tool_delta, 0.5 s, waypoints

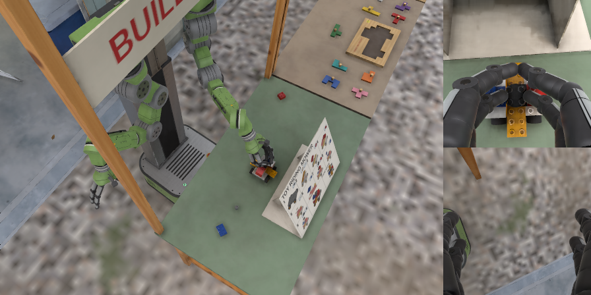R -448 1244 475, -1 94 -35, -73 -24 -63, 126, tips 18 -74 147, 18 74 147, -18 74 147, -18 -74 147. L 195 1276 634, 52 76 -39, -61 1 -80, 0, tips 18 7 146, 18 -6 146, -18 -19 146, -18 16 146. Base. Camera 1387, 0 87 48, 100 0 0

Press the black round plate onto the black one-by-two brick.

R500500500500500500500 L504500496499500500500t500498499i500503499m500504499r500495498 B500500500
